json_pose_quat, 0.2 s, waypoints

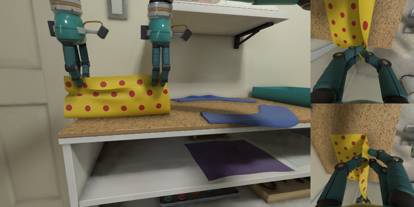R 574 -78 889, 21 0 -98, -98 -2 -21, 0, tips 0 0 145, 12 21 145, -12 8 148. L 574 129 887, 21 1 -98, -98 -2 -21, 0, tips 0 5 147, 12 -5 148, -12 -6 148. Base. Camera 180 -14 896, 97 -14 -19, -15 -99 0
{"right": {"position": [0.574, -0.078, 0.889], "rotation": [0.077, -0.709, 0.697, -0.075], "gripper": 0.000, "thumb": [0.000, 0.000, 0.145], "index": [0.012, 0.021, 0.145], "middle": [-0.012, 0.008, 0.148]}, "left": {"position": [0.574, 0.129, 0.887], "rotation": [0.078, -0.710, 0.696, -0.072], "gripper": 0.000, "thumb": [0.000, 0.005, 0.147], "index": [0.012, -0.005, 0.148], "middle": [-0.012, -0.006, 0.148]}, "base": [0.000, 0.000, 0.000]}

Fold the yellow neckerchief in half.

{"right": {"position": [0.582, -0.078, 0.889], "rotation": [0.081, -0.707, 0.698, -0.080], "thumb": [0.000, 0.008, 0.141], "middle": [-0.012, -0.003, 0.143]}, "left": {"position": [0.582, 0.130, 0.887], "rotation": [0.079, -0.711, 0.695, -0.076], "thumb": [0.000, -0.007, 0.141], "index": [0.012, 0.005, 0.143], "middle": [-0.012, 0.004, 0.144]}}
